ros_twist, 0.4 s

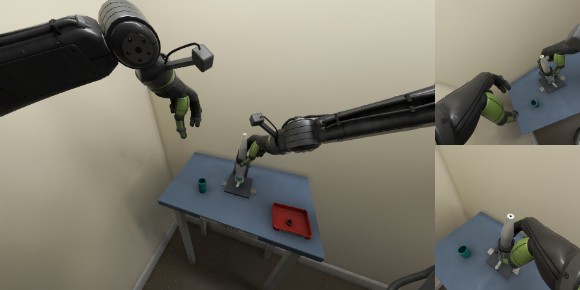R 470 -198 156, 16 47 -87, 95 -32 0, 32, tips 15 23 124, 24 70 125, 7 71 126, -10 43 56, -22 42 51. L 469 -29 300, 0 0 -100, -86 51 0, 52, tips 15 -13 124, 23 -80 125, 6 -80 125, -10 -40 66, -21 -39 59. Base. Camera 109 -22 486, 80 -19 -57, -23 -97 0

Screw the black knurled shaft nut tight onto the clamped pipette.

right_twist: {linear: {x: -0.002, y: 0.003, z: 0.002}, angular: {x: -0.01, y: 0.00, z: -1.06}}
right_gripper: {position: 0.017}
right_thumb: {thumb_x: 0.001, thumb_y: 0.008, thumb_z: -0.002}
right_index: {index_x: 0.001, index_y: -0.002, index_z: 0.000}
right_middle: {middle_x: 0.000, middle_y: -0.003, middle_z: 0.000}
right_ring: {ring_x: 0.000, ring_y: 0.000, ring_z: 0.000}
right_little: {little_x: 0.000, little_y: 0.000, little_z: 0.000}
left_twist: {linear: {x: 0.000, y: 0.001, z: 0.000}, angular: {x: 0.00, y: 0.00, z: 0.00}}
left_gripper: {position: 0.052}
left_thumb: {thumb_x: 0.000, thumb_y: 0.000, thumb_z: 0.000}
left_index: {index_x: 0.000, index_y: 0.000, index_z: 0.000}
left_middle: {middle_x: 0.000, middle_y: 0.000, middle_z: 0.000}
left_ring: {ring_x: 0.000, ring_y: 0.000, ring_z: 0.000}
left_little: {little_x: 0.000, little_y: 0.000, little_z: 0.000}
cmd_vel: {linear: {x: 0.000, y: 0.000}, angular: {z: 0.000}}
